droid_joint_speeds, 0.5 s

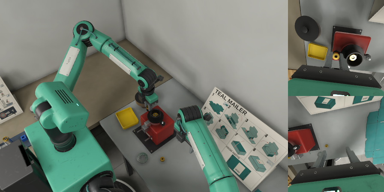R joints 118 51 -101 120 -69 91 68, 467 -210 223, -1 0 -100, 1 -100 0, 66. L joints 124 28 -115 114 115 -73 73, 488 82 180, 0 0 -100, -5 -100 0, 21. Torso joints 589. Base. Camera 62 -536 1142, 36 55 -76, 80 -59 -5

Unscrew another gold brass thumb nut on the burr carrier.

[0.00, 0.00, 0.00, 0.00, 0.00, 0.00, 0.00, 0.40, 0.24, -0.11, -0.28, 0.01, 0.19, 0.25, 1.94, 1.00, 0.001, 0.000, 0.000, 0.000]
